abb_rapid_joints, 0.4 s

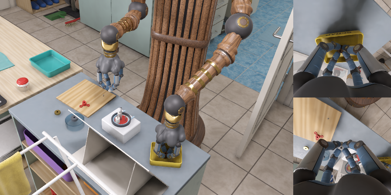R joints 38 -4 -39 107 -3 -103 -51, 514 -221 158, 0 -1 -100, 63 78 0, 15, tips 0 -19 179, 16 0 179, 0 15 178, -19 0 179. L joints 18 48 -90 44 58 -61 -5, 728 134 36, 0 0 -100, -77 63 0, 16, tips 0 13 179, 20 0 179, 0 -23 179, -15 0 179. Torso joints 656. Camera 1584 241 1069, -74 -19 -64, -29 95 5
T_ROB_R: MoveAbsJ [38.5,-3.8,-39.3,106.6,-2.9,-103.4,-50.9], vmax, fine, tool0;
T_ROB_R: g_MoveTo 14.9;
T_ROB_R: Set_thumb [0.0,-19.3,178.7];
T_ROB_R: Set_index [15.5,0.1,178.7];
T_ROB_R: Set_middle [-0.3,15.2,178.4];
T_ROB_R: Set_ring [-19.4,-0.1,178.9];
T_ROB_L: MoveAbsJ [17.6,48.5,-89.8,43.7,58.3,-61.2,-5.0], vmax, fine, tool0;
T_ROB_L: g_MoveTo 16.2;
T_ROB_L: Set_thumb [0.0,12.5,179.0];
T_ROB_L: Set_index [19.9,0.0,179.0];
T_ROB_L: Set_middle [-0.3,-23.2,179.0];
T_ROB_L: Set_ring [-14.9,-0.3,178.7];
Set_torso [655.9];

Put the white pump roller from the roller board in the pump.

T_ROB_R: MoveAbsJ [30.8,9.8,-45.9,101.1,7.4,-107.5,-34.1], vmax, fine, tool0;
T_ROB_R: g_MoveTo 0.0;
T_ROB_R: Set_thumb [0.0,-10.9,174.4];
T_ROB_R: Set_index [4.6,-1.8,172.7];
T_ROB_R: Set_middle [-0.1,6.1,173.9];
T_ROB_R: Set_ring [-7.2,-1.8,172.6];
T_ROB_L: MoveAbsJ [17.9,48.5,-90.0,44.2,58.0,-61.2,-4.8], vmax, fine, tool0;
T_ROB_L: g_MoveTo 24.4;
T_ROB_L: Set_thumb [0.0,19.2,178.9];
T_ROB_L: Set_index [24.7,0.0,178.9];
T_ROB_L: Set_middle [-0.4,-28.4,179.0];
T_ROB_L: Set_ring [-20.4,-0.1,178.8];
